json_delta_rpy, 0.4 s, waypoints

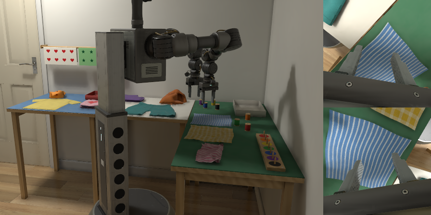R 482 -96 903, 0 0 -100, -99 15 0, 55. L 510 90 903, 0 0 -100, 99 -14 0, 55. Base. Camera -670 -1548 1332, 48 84 -25, 87 -49 1

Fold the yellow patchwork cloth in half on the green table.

{"right": {"position": {"x": -0.6, "y": 0.2, "z": 0.8}, "rotation": {"roll": -0.1, "pitch": 0.1, "yaw": 0.0}}, "left": {"position": {"x": -0.2, "y": 0.3, "z": 0.1}, "rotation": {"roll": 0.0, "pitch": -0.1, "yaw": 0.0}}, "base": {"forward": -1.5, "left": 0.2, "turn_left": -14.2}}
